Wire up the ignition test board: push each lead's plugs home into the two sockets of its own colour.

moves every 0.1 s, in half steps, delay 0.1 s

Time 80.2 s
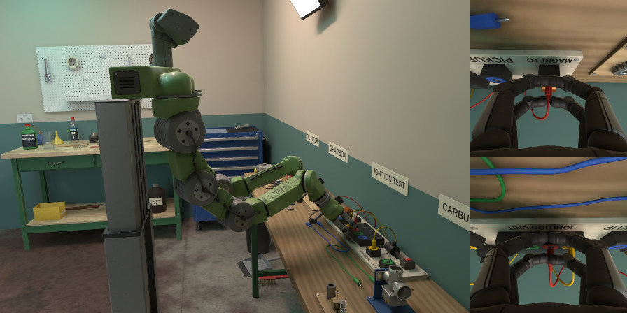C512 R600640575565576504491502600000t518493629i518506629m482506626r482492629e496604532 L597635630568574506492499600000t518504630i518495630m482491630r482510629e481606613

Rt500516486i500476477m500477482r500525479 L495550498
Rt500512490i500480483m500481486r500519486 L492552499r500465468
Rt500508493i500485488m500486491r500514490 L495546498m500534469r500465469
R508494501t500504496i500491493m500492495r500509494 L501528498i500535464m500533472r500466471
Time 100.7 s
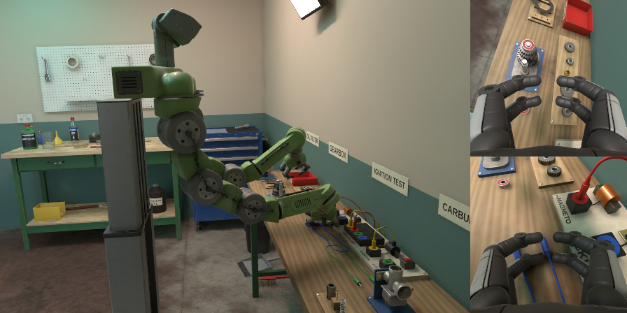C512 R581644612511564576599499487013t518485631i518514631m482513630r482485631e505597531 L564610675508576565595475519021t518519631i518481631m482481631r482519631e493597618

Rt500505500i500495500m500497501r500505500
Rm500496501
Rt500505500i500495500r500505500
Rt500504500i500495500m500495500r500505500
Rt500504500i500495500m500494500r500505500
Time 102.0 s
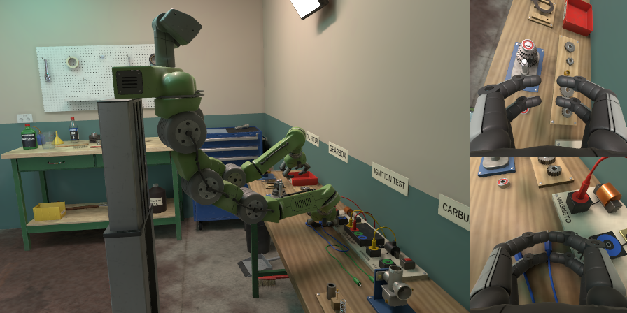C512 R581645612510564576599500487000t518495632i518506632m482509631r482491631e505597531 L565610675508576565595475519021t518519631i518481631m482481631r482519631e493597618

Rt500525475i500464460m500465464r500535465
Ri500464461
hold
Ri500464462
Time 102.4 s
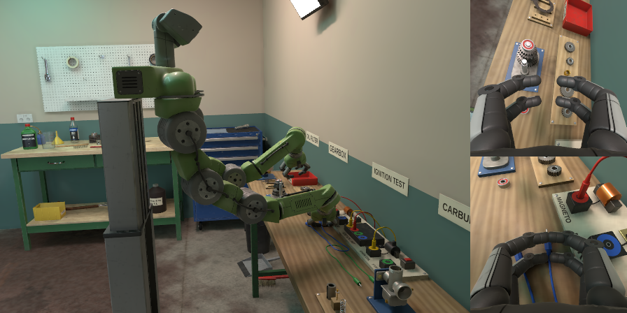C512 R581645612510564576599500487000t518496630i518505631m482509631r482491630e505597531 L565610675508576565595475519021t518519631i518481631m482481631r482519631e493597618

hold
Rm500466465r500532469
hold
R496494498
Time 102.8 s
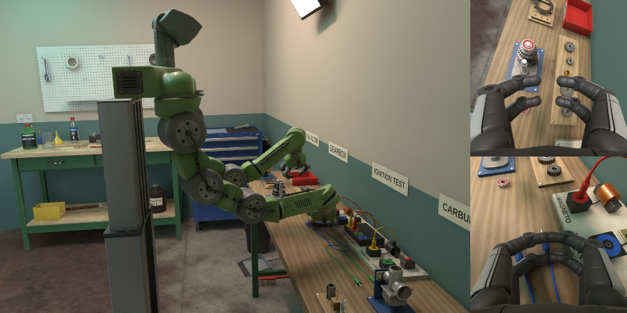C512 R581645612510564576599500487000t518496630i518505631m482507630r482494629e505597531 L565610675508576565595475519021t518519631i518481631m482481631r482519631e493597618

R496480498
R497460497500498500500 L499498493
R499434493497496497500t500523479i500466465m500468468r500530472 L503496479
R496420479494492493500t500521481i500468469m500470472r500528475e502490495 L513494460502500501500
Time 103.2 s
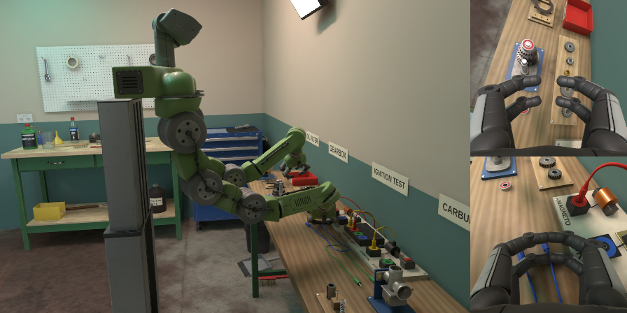C512 R581639611510565576599500488000t518496630i518505631m482507630r482494629e505596530 L565610674508576565595475519021t518519631i518481631m482481631r482519631e493597617

R493416451492488488500t500519484i500470473m500472476r500525479e500494485 L533492440503500503500
R494428421490484487500t500517486i500473477m500475479r500522482 L553492425503502503500
R493452398489482486500t500515488i500476481m500478483r500519486 L569490415504502506500
R491478387489480486500t500513491i500479485m500481486r500516489 L567490403505502509500
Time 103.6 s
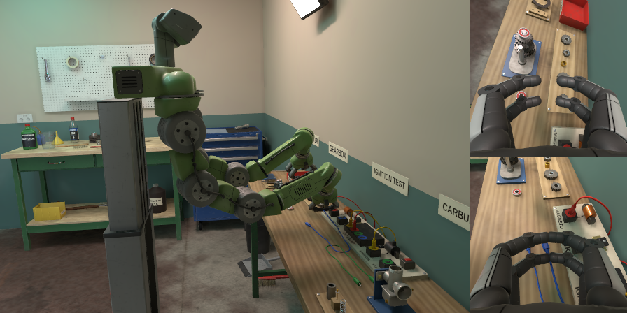C512 R580623599509568572599490497000t518496630i518505631m482507631r482494629e503596525 L573609662506575566596477517021t518519631i518481631m482481631r482519631e501592611

R492494385490480487500t500511493i500482488m500484489r500513492 L548486392507504510500
R490502384490482489500t500508494i500486491m500488492r500509494 L525488384506504511500e534474447
R489506383488482488500t500506496i500490494m500492495r500505497 L513488381506504511500
R488506385488482488500t500504497i500492495m500495496r500503498 L509492381506504511500
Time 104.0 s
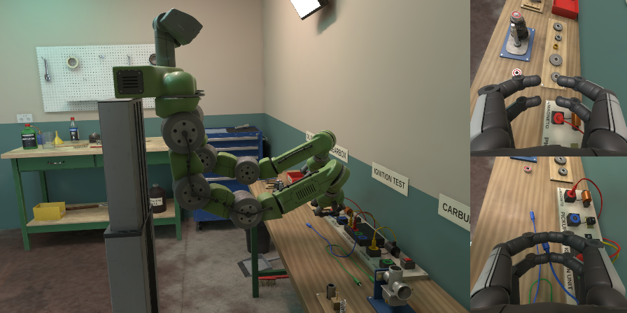C512 R579622578507572569598482509000t518495631i518505632m482507631r482494629e501597518 L583607641502572569597483515021t518519631i518481631m482481631r482519631e508587603

R490508386488482488500 L506504382506504511500
R491510387490482489500t500505497m500494496 L497522389506504511500
R492510389490482489500i500491495r500504498 L473548409506504511500
R492510400491484491500t500507496i500490494m500493495r500505497 L450568434504502511500
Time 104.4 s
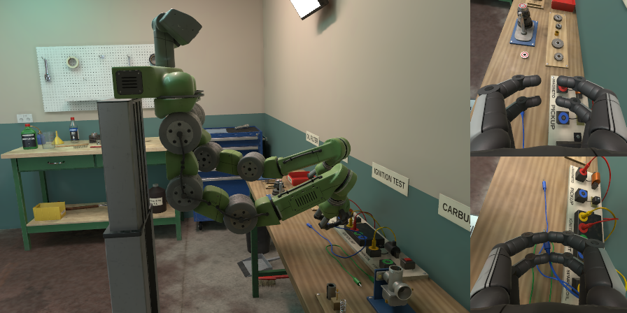C512 R577624550506577563593473525000t518494631i518505632m482507631r482494629e499597509 L583609614498568574599492511021t518519631i518481631m482481631r482519631e511581589

R492506415492488494500i500489494m500492495r500506497 L436580461503502508500
R494504436494492495500t500508495i500488493m500491494r500507496 L441582480503502508500
R495502456i500487492m500490494r500508496e504498491 L464580493503502508500e481512498
R496502474t500509494i500487491m500489493r500508495e507502490 L487568499502502505500
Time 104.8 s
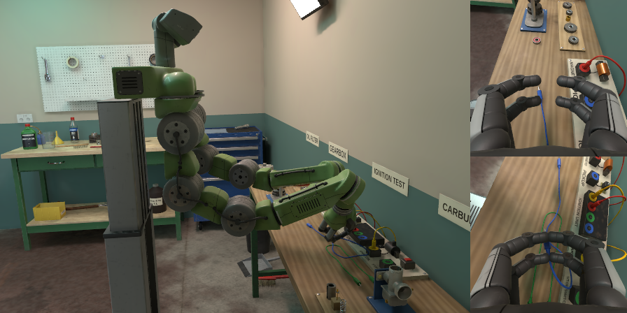C512 R576626534505580560590470533000t518494631i518505632m482507631r482494629e498596505 L573624606495565576600497509021t518519631i518481631m482481631r482519631e504587587

R499500488i500486491m500489492r500509495e504500495 L499548502501502503500
Rt500510494i500485490m500488492r500510494e503500497 L499532502
Rt500510493m500487491
Ri500484489m500486491r500511493
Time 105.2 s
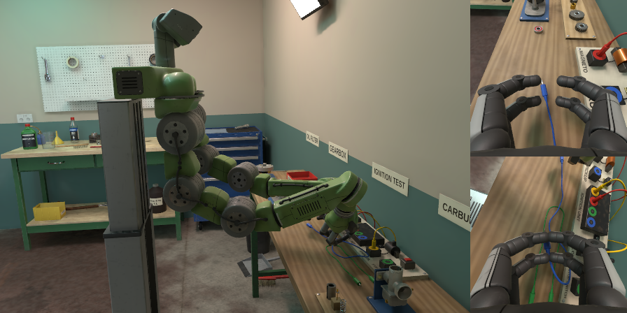C512 R576626531505580560589470533000t518495631i518505632m482507631r482494629e499596504 L572635605494564577600500508021t518519631i518481631m482481631r482519631e504589586

Rt500511492i500483488m500486490r500512492
Ri500482487m500485489r500513492
Rt500512492i500481487m500484489
Rt500512491i500481486m500484488r500514491
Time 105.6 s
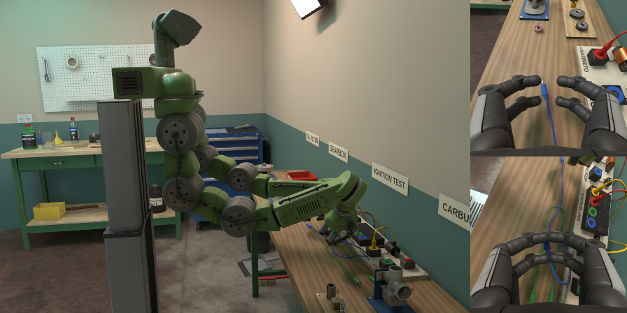C512 R576626531505580560589470533000t518495631i518505632m482507631r482494629e499596504 L571635605494564577600500508021t518519631i518481631m482481631r482519631e503589587

Rt500513490i500480485m500483487r500515490
Ri500480485m500482487r500516490
R497498501t500513490i500479484m500482486r500516489
Rt500514490i500478484m500481486r500517488
Ri500478483m500480485r500518488 L497500503
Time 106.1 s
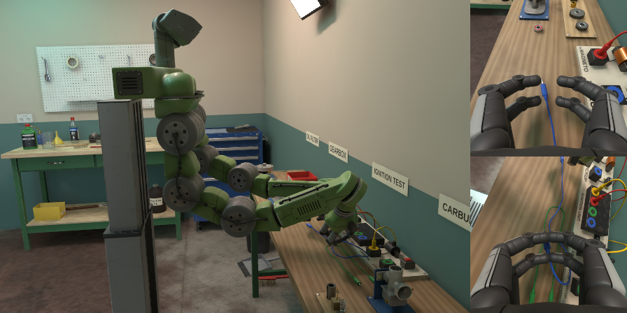C512 R576626531505580560589470533000t518495631i518505631m482507631r482494629e499596504 L571635605494564577600500508021t518519631i518481631m482481631r482519631e503589587

R498498504t500515489i500477482m500480484r500518487
Ri500476482m500479484r500519487
Ri500476481m500478483r500520486 L497498503
Rt500516488i500475480m500478482r500520485
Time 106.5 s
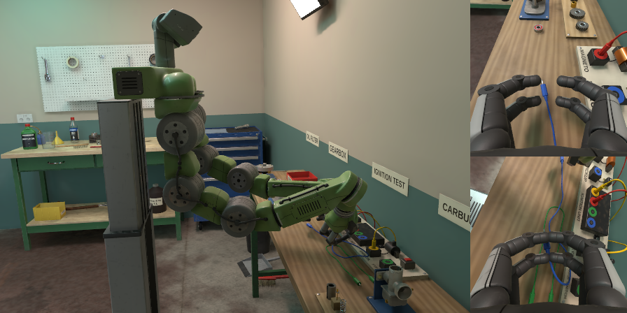C512 R576626531505580560589470533000t518495631i518505631m482507631r482494629e499596504 L571636606494564577600500508021t518519631i518481631m482481631r482519631e503590587

Rm500477481r500521484
Rt500517487i500474479
R493502501i500473478m500476480r500522483
R488506501t500517486i500473477m500475479
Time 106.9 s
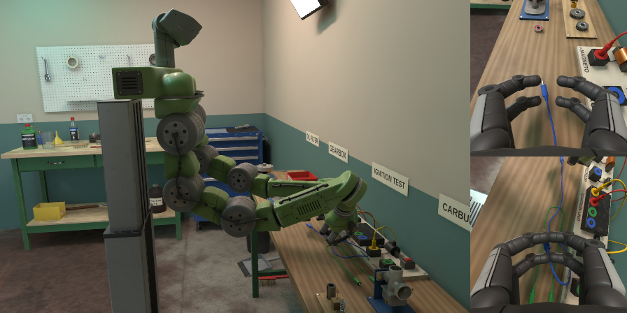C512 R576626531505580560589470533000t518496631i518505631m482507631r482494629e499596504 L571636606494564577600500508021t518519631i518481631m482481631r482519631e503590587

R479510502502500505500t500518486r500523482
R470516504506502511500t500515489i500476481m500478483r500520486
R467522505511504520500t500513491i500479485m500481486r500516489
R470522504516506527500t500511493i500482488m500485489r500513492
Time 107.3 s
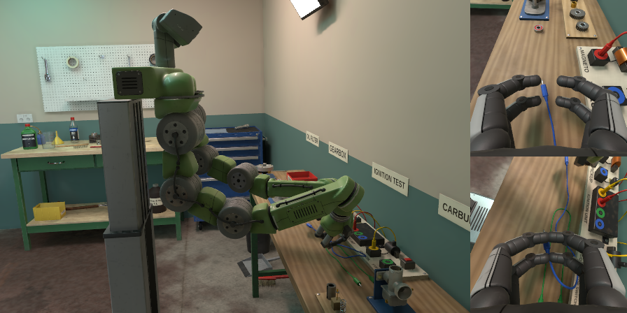C512 R570630532499578563592476531000t518495631i518505631m482507631r482494629e496597504 L571636606494564577600500508021t518519631i518481631m482481631r482519631e503590587

R472524503517508531500t500508494i500486491m500489492r500509494
R475526502517508531500t500506496i500490494m500493495r500505497
R477532503514506528500t500504497i500492495m500495496r500503498
R479538502512506523500
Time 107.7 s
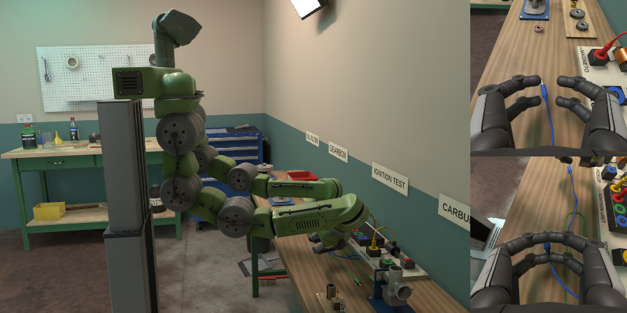C512 R565636532486568572597494524000t518495631i518505632m482507631r482494629e497596502 L571636606494564577600500508021t518519631i518481631m482481631r482519631e503590587

R484536502507504514500t500505497
R490532502i500492495
R495524502500500500500
R499514502500500500500
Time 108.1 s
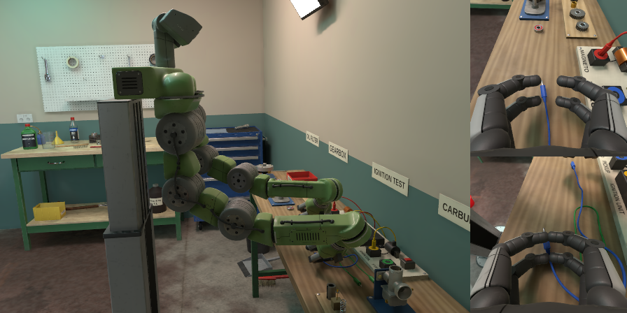C512 R562643532483564575598500522000t518494631i518505632m482507631r482494629e497598501 L571636606494564577600500508021t518519631i518481631m482481631r482519631e503590587

R499506502
R497502501
hold
hold
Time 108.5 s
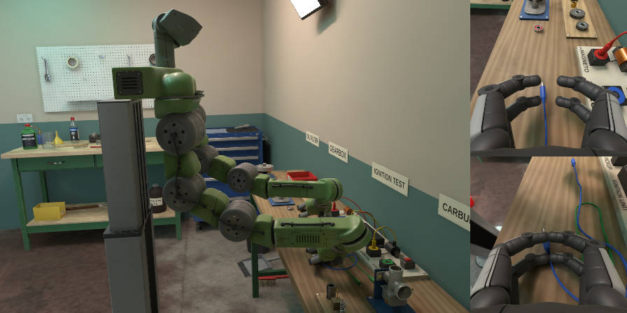C512 R563644532483564575598500522000t518494631i518505632m482507631r482494629e498598501 L571636606494564577600500508021t518519631i518481631m482481631r482519631e503590587

hold
hold
Rt500502498i500496497m500497498r500501500
Rt500494499i500505498m500505499r500494501
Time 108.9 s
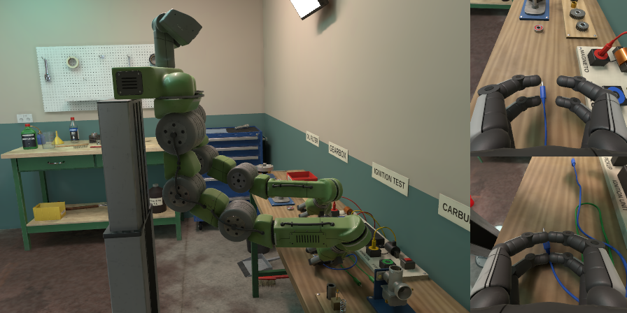C512 R563644532483564575598500522000t518494631i518505632m482507631r482494629e498598501 L571636606494564577600500508021t518519631i518481631m482481631r482519631e503590587

Rt500488501i500512499m500510500r500489502
Rt500488501i500513499m500511500r500488501
Rt500492500
Ri500505500m500504500
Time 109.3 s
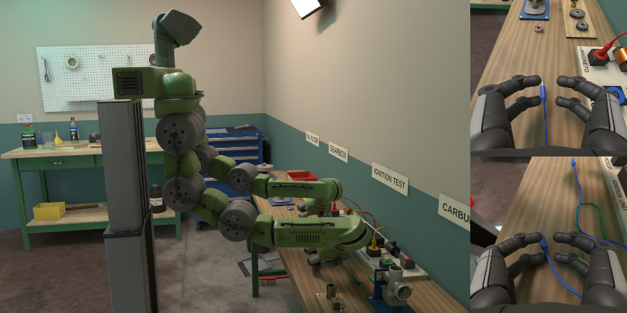C512 R563644532483564575598500522020t518482632i518517630m482517630r482482630e498598501 L571636606494564577600500508021t518519631i518481631m482481631r482519631e503590587

hold
hold
hold
hold
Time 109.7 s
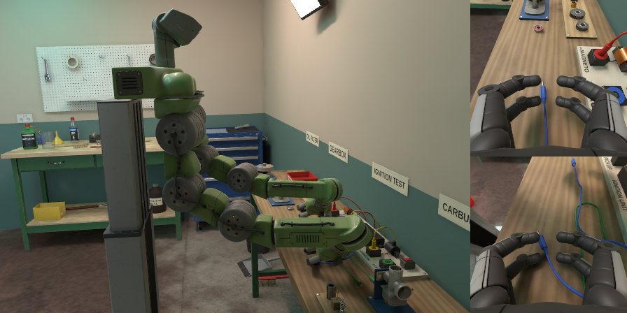C512 R563644532483564575598500522023t518481631i518519630m482519630r482481630e498598501 L571636606494564577600500508021t518519631i518481631m482481631r482519631e503590587

hold
hold
hold
hold
R497492501
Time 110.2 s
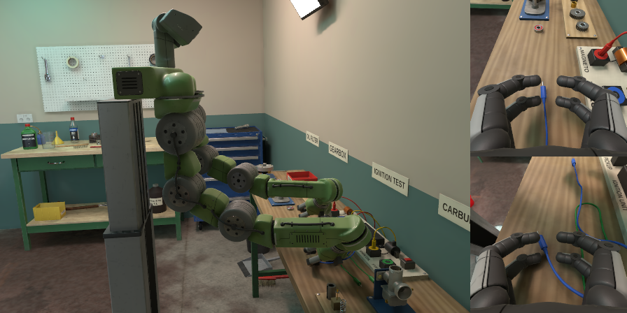C512 R563644532483564575598500522023t518481631i518519630m482519630r482481630e498598501 L571636606494564577600500508021t518519631i518481631m482481631r482519631e503590587

R497484501
R497474501
R499466502e504492500
R499470502e504494500 Le505490498
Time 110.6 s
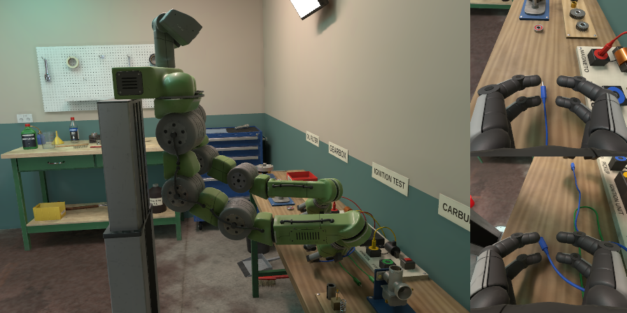C512 R563639532483564575598500522023t518481631i518519630m482519630r482481630e497596501 L571636606494564577600500508021t518519631i518481631m482481631r482519631e503590587

R497478501
R497488501
hold
hold
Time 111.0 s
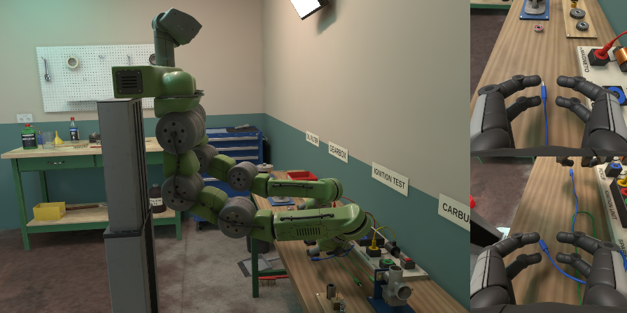C512 R563636532483564575598500522023t518481631i518519630m482519630r482481630e497595501 L571636606494564577600500508021t518519631i518481631m482481631r482519631e503588587

hold
hold
R496502505498498499500t500505500i500496500m500496500r500504500
R494504508495496498500t500505498i500495498m500495498r500505498
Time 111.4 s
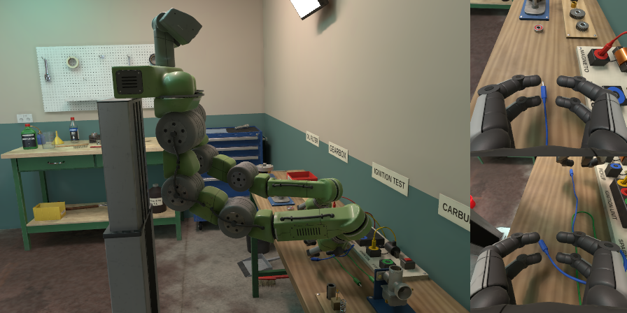C512 R563637532483565574597500523021t518482631i518519630m482518630r482481630e497596501 L571636606494564577600500508021t518519631i518481631m482481631r482519631e503588587

R492506512486492496500t500513493i500483490m500483490r500517490
R492510512477488492500t500499500i500499500m500499500r500501500
R492512512474486490500t500507497i500488495m500488495r500512495
R493512510471486491500t500496504i500506506m500507506r500494506
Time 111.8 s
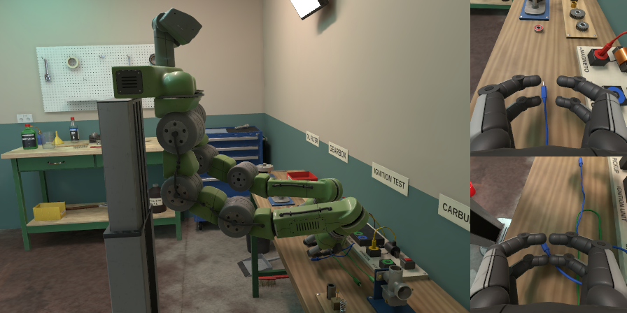C512 R561639534481575563595499530005t518488628i518509627m482509627r482491627e497596504 L571636606494564577600500508021t518519631i518481631m482481631r482519631e503588587

R494512508475488493500i500505504m500505504r500495504
R495514506481490494500t500495503r500493504
R496512505490494498500
R497510501
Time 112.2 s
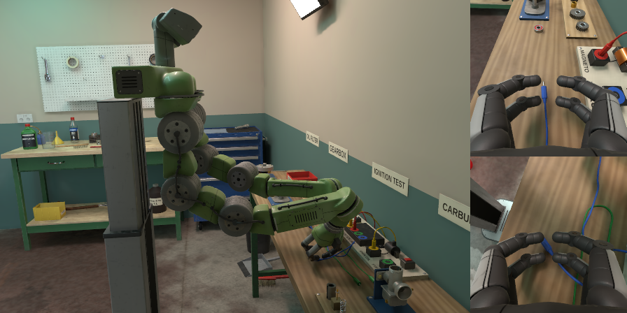C512 R561642535480584550593500537012t518486631i518513631m482513631r482487630e496597507 L571636606494564577600500508021t518519631i518481631m482481631r482519631e503588587

Rm500501500
hold
hold
hold
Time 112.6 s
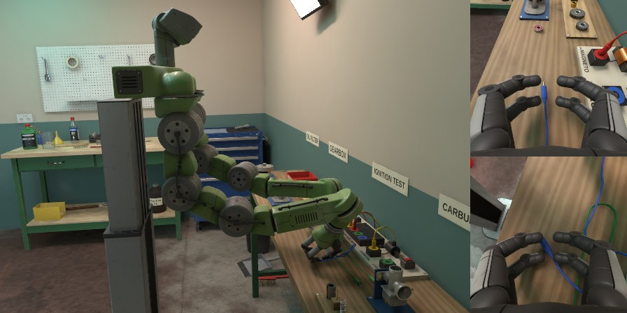C512 R561643535479584550593501537013t518485631i518514631m482514631r482486631e497597507 L571636606494564577600500508021t518519631i518481631m482481631r482519631e503588587

hold
R499504506
R502510510
hold
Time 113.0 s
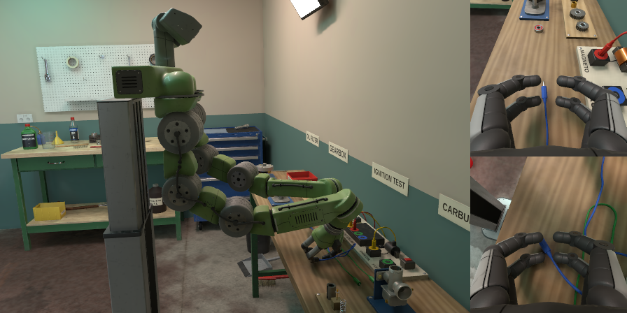C512 R561645536479584550593500537013t518485631i518514631m482514631r482486631e497598508 L571636606494564577600500508021t518519631i518481631m482481631r482519631e503588587

R501502503
hold
R497498501
hold
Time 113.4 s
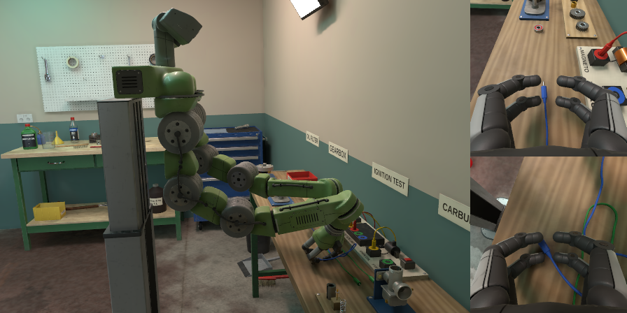C512 R562645536479584550593501537013t518485631i518514631m482514631r482486631e497598508 L571636606494564577600500508021t518519631i518481631m482481631r482519631e503588587

hold
hold
hold
R496492494
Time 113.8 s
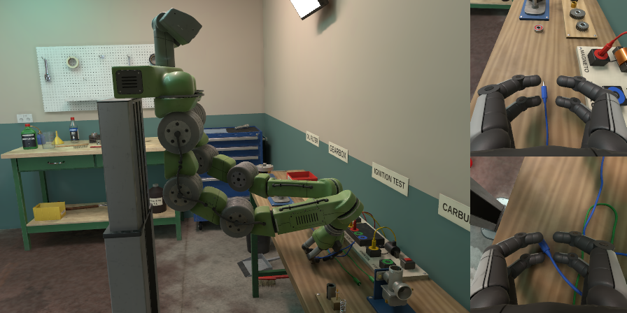C512 R561645536480584550593500537013t518485631i518514631m482514631r482486631e497598508 L571636606494564577600500508021t518519631i518481631m482481631r482519631e503588587

R493488490
R494490493
hold
hold
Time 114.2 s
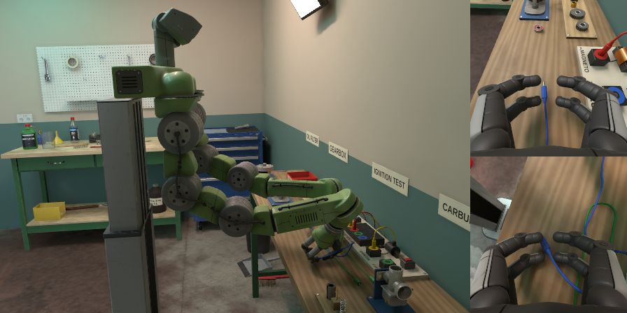C512 R561643535480584550593500537013t518485631i518514631m482514631r482486631e497597507 L571636606494564577600500508021t518519631i518481631m482481631r482519631e503588587

hold
hold
hold
hold
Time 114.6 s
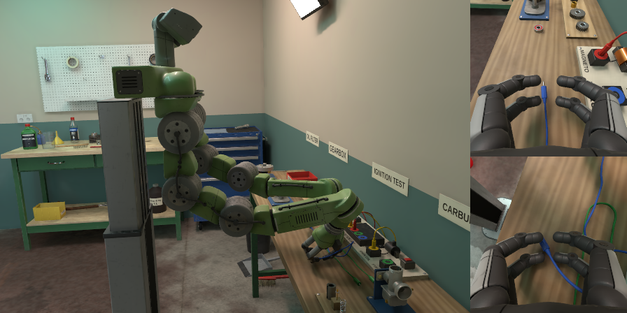C512 R561643535479584550593500537013t518485631i518514631m482514631r482486631e497597507 L571636606494564577600500508021t518519631i518481631m482481631r482519631e503588587

hold
R497498503
hold
R497498503
hold
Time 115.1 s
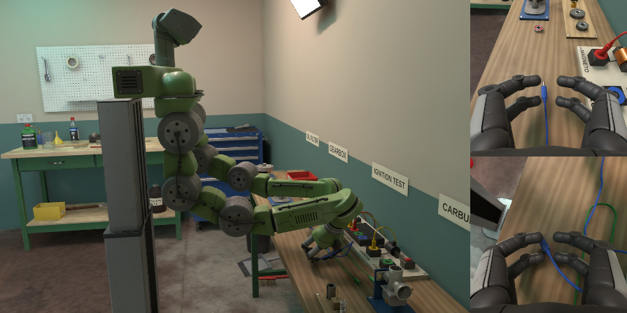C512 R561643535479584550593500537013t518485631i518514631m482514631r482486631e497597507 L571636606494564577600500508021t518519631i518481631m482481631r482519631e503588587

hold
hold
R497500501
R497502501
hold
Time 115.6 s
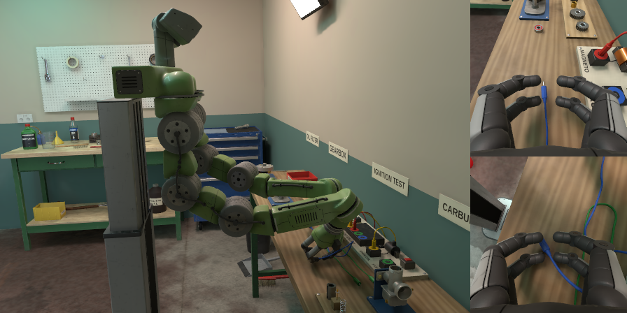C512 R561644535479584550593500537013t518485631i518514631m482514631r482486631e496597507 L571636606494564577600500508021t518519631i518481631m482481631r482519631e503588587

hold
hold
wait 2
Rt500506500i500495500m500495500r500505500
hold
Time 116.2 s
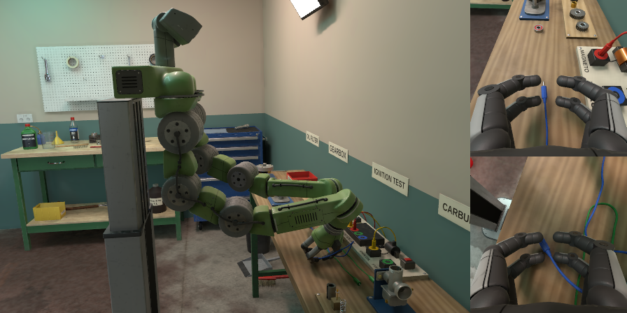C512 R561644535480584550593500537013t518485631i518514631m482514631r482486631e496597507 L571636606494564577600500508021t518519631i518481631m482481631r482519631e503588587

Ri500495500m500495500r500505500
Rt500504500i500495500m500495500r500505500
Rt500503500i500495500m500495500r500505500
Rt500504500i500495500m500494500r500501500
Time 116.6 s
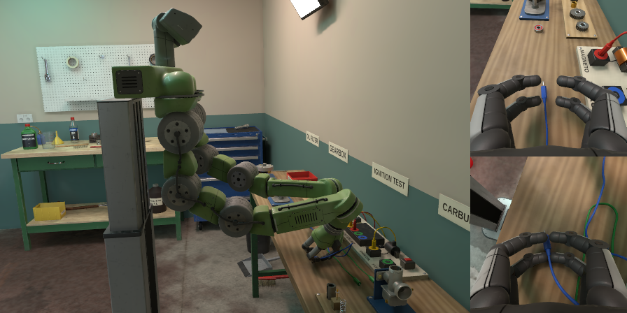C512 R561644535479584550593500537000t518492631i518508631m482509631r482491631e496597507 L571636606494564577600500508021t518519631i518481631m482481631r482519631e503588587

Rt500504500i500494500m500499499r500500499
Rt500505499i500494499
Rt500506499
Rt500502498i500496497m500497498r500502498
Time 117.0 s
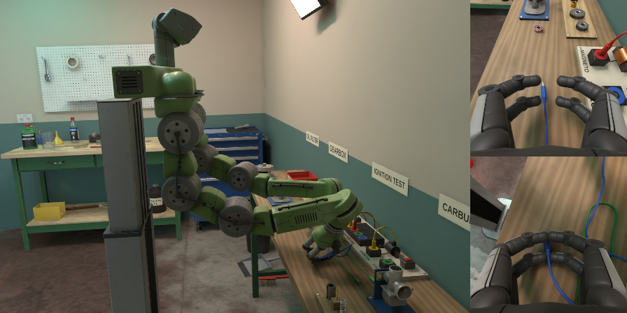C512 R561644535479584550593500537000t518494632i518506633m482509631r482490631e496597507 L571636606494564577600500508021t518519631i518481631m482481631r482519631e503588587

Rt500508493i500486490m500487493r500512493
Rt500517485i500473477m500475481r500525481
Rt500524477i500465463m500467467r500534468
Rt500525476i500464461m500466465r500535466
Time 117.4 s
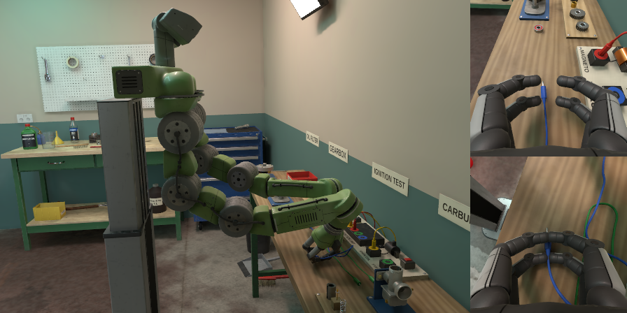C512 R561644535479584550593500537000t518496630i518505631m482506629r482492629e496597507 L571636606494564577600500508021t518519631i518481631m482481631r482519631e503588587

Rm500466467r500534468
Rm500467472r500533473
Rt500522480i500467467m500470478r500529479
Rt500519484i500470474m500474483r500526484
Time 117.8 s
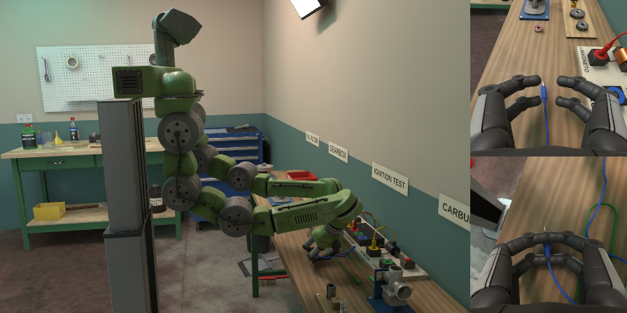C512 R561644535480584550593500537000t518496630i518505631m482505627r482493627e496597507 L571636606494564577600500508021t518519631i518481631m482481631r482519631e503588587

Ri500470473r500526482
Rt500520482i500469471m500472478r500528479
Rt500522480i500467467m500469473r500531474
Rt500524477i500465462m500467469r500533470
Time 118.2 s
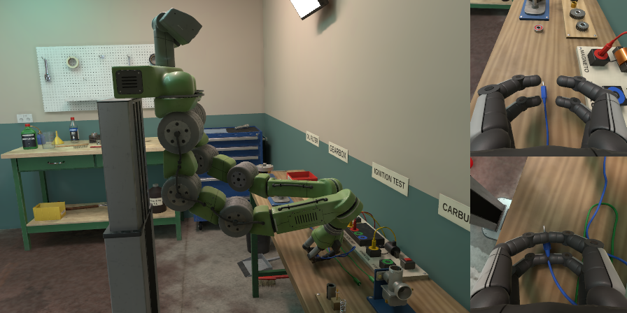C512 R561644535480584550593500537000t518496630i518505631m482506628r482493628e496597507 L571636606494564577600500508021t518519631i518481631m482481631r482519631e503588587

Ri500464462
hold
hold
Rt500523478i500465464m500468472r500532473
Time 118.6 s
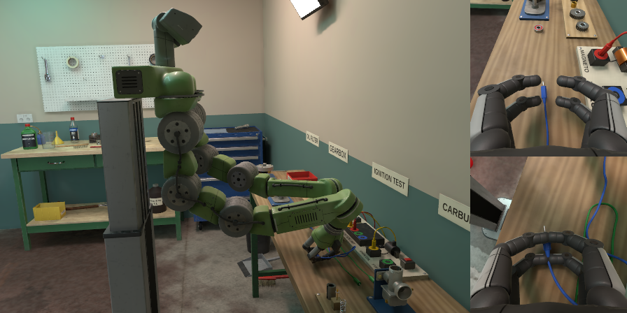C512 R561644535479584550593500537000t518496630i518505631m482505627r482493627e496597507 L571636606494564577600500508021t518519631i518481631m482481631r482519631e503588587

Rt500514487i500476478m500479485r500521485
Rt500496498i500499495m500500499r500501499
Rt500486500i500514499m500513503r500489503
Rt500487501i500515500m500515502r500487502
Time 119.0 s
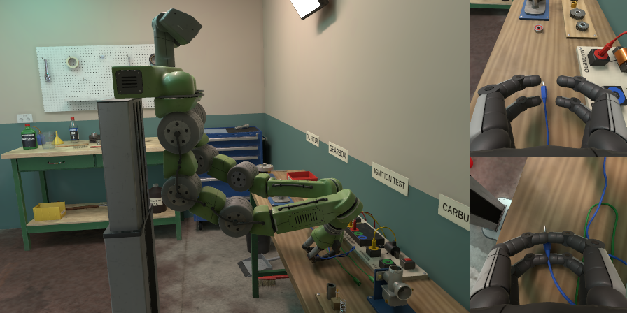C512 R561644535479584550593500537000t518491629i518506629m482508628r482491628e496597507 L571636606494564577600500508021t518519631i518481631m482481631r482519631e503588587

Rm500515503r500486503
Ri500506501m500506501r500494501
Rm500501500r500499500
Rm500498500
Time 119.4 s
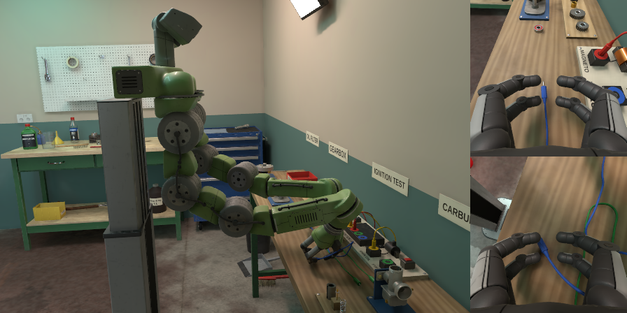C512 R561644535480584550593500537022t518481630i518519630m482521631r482480631e496597507 L571636606494564577600500508021t518519631i518481631m482481631r482519631e503588587

hold
Rr500501500
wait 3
R497496501
R497490501
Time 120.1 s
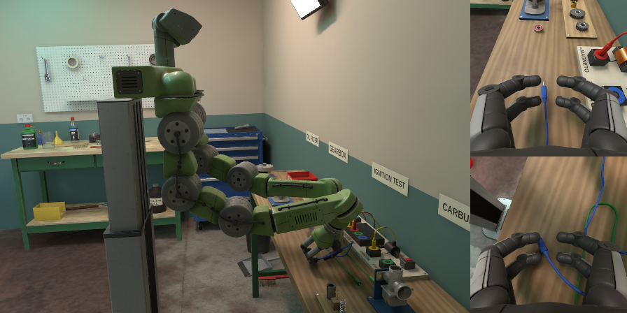C512 R561644535480584550593500537022t518481630i518519630m482519631r482481630e496597507 L571636606494564577600500508021t518519631i518481631m482481631r482519631e503588587

R497482501
R497472501
R497470501
R497476501
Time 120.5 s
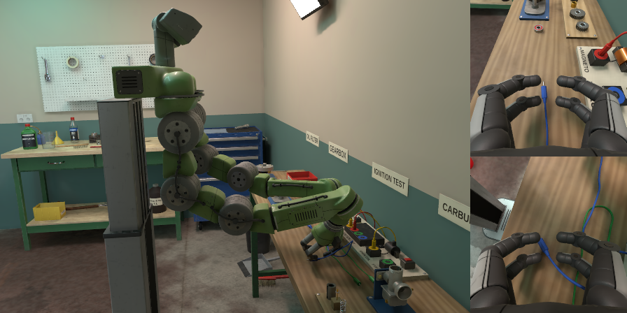C512 R561640535480584550593500537022t518481630i518519630m482519631r482481630e496595507 L571636606494564577600500508021t518519631i518481631m482481631r482519631e503588587

R497484501e504482500 Le503500499
R499492502
hold
R497498501
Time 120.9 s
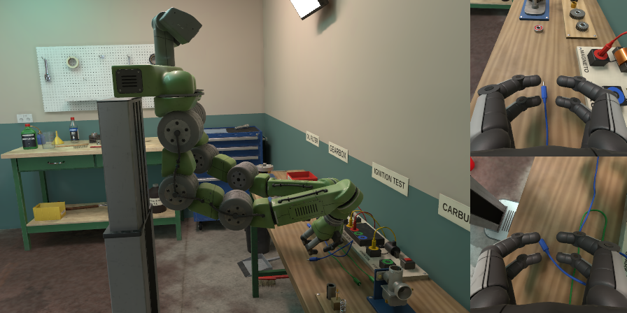C512 R561637535480584550593500537022t518481630i518519630m482519631r482481630e497592507 L571636606494564577600500508021t518519631i518481631m482481631r482519631e503589587

hold
hold
R497502501t500501500i500499500m500499500r500501500
R495506502498496499500t500500499i500499500
